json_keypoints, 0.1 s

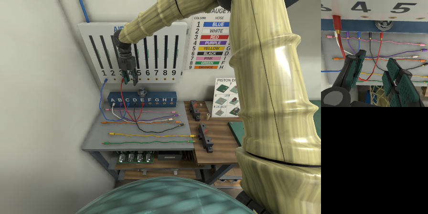R 791 40 1173, 2 -1 -100, -44 -90 0, 47. Base. Camera 131 -17 1564, 70 -14 -70, -19 -98 0
{"arm": {"points": [788.2, 40.3, 1293.2, 805.2, 69.6, 1173.4, 776.0, 9.7, 1173.1]}, "base": [0.0, 0.0, 0.000]}

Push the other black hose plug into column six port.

{"arm": {"points": [757.9, -6.5, 1293.0, 779.7, 21.5, 1173.0, 738.6, -36.0, 1172.9]}, "base": [0.1, 0.0, 0.000]}
